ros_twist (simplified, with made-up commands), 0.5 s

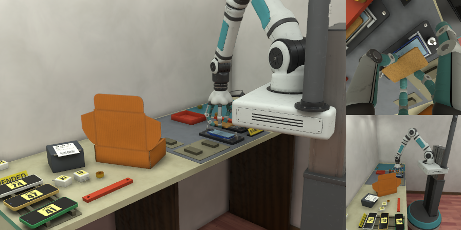R 434 -244 70, 0 0 -100, 21 98 0, 49, tips 0 -32 146, 94 -30 143, 19 26 146, -19 27 146, -94 -30 142. Base. Camera -323 1235 600, 54 -79 -28, -83 -56 -3

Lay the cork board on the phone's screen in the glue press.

twist: {linear: {x: 0.001, y: 0.000, z: -0.063}, angular: {x: 0.00, y: 0.00, z: -0.01}}
gripper: {position: 0.034}
thumb: {thumb_x: 0.000, thumb_y: 0.000, thumb_z: 0.000}
index: {index_x: 0.000, index_y: 0.000, index_z: 0.000}
middle: {middle_x: 0.000, middle_y: 0.000, middle_z: 0.000}
ring: {ring_x: 0.000, ring_y: 0.000, ring_z: 0.000}
little: {little_x: 0.000, little_y: 0.000, little_z: 0.000}
cmd_vel: {linear: {x: 0.000, y: 0.000}, angular: {z: 0.000}}
